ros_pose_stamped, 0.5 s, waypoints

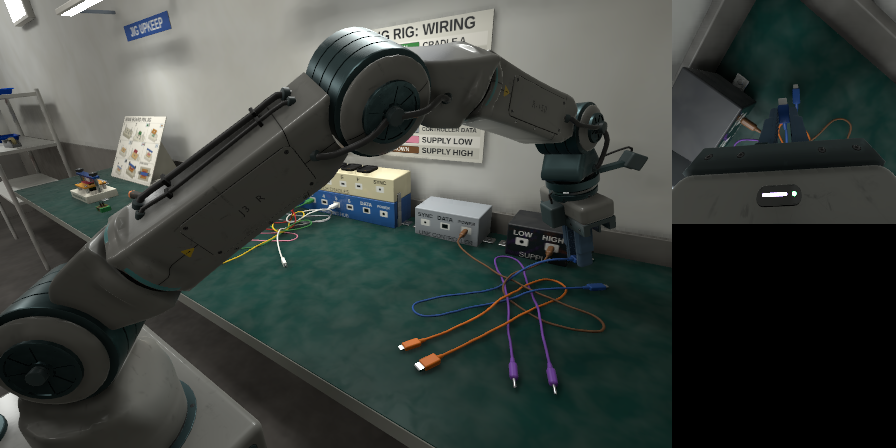R 673 -374 57, 18 -19 -96, -74 -67 0, 15. Base. Camera 22 -413 382, 68 61 -40, 64 -77 -9
pose: {position: {x: 0.6726, y: -0.3737, z: 0.0569}, orientation: {x: 0.905, y: -0.404, z: 0.123, w: 0.052}}
gripper: {position: 0.0148}
base: {forward: 0.0000, left: 0.0000, turn_left: 0.000}

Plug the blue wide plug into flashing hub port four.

pose: {position: {x: 0.6181, y: -0.2662, z: 0.0814}, orientation: {x: 0.933, y: -0.327, z: 0.141, w: 0.047}}
gripper: {position: 0.0000}
